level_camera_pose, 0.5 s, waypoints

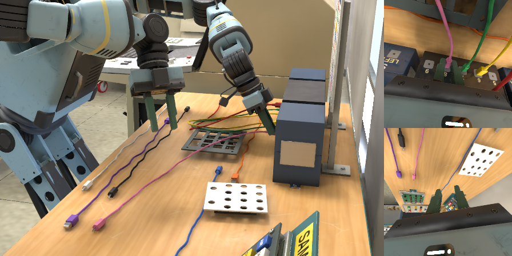R -58 351 1033, 18 87 -47, 94 -1 34, 31. L 228 477 1369, 48 87 -13, 26 0 97, 15. Base. Camera 528, 0 33 94, 100 0 0
R485588508518587453594499534031 L557619592548587487526500597015 B500500500

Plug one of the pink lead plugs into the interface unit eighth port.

R486588508 L562619591548587487526500597000
